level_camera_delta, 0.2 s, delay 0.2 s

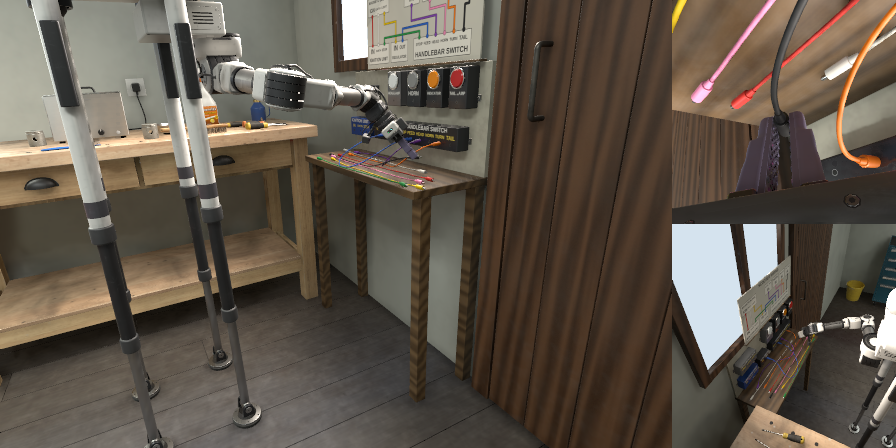R 229 227 1262, 63 77 -10, 17 -1 99, 11. Base. Camera 1061, -2 33 94, 100 5 0

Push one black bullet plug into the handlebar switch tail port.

R523487498500466499489
